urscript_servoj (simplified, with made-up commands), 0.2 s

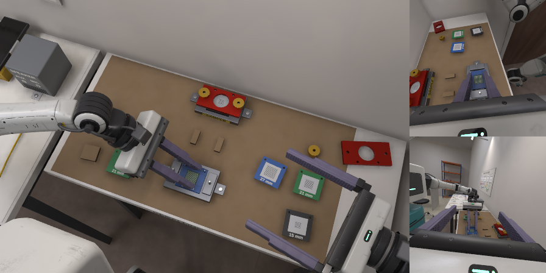R joints 34 12 12 107 101 -100 144, 434 -95 228, 3 100 -7, 100 -3 -1, 128. L joints 73 58 -76 118 -80 54 -27, 429 77 38, 12 -67 -73, -98 -18 0, 33. Torso joints 287. Camera 252 -98 844, 31 22 -92, 51 -86 -4
right: servoj([0.5963, 0.2024, 0.2084, 1.8712, 1.7651, -1.7459, 2.5050])
right: rq_move(0)
left: servoj([1.2774, 1.0177, -1.3321, 2.0523, -1.3890, 0.9389, -0.4796])
left: rq_move(189)
set_torso([0.287])

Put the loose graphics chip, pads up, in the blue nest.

left: servoj([1.2801, 1.0178, -1.3303, 2.0530, -1.3870, 0.9417, -0.4778])
left: rq_move(173)
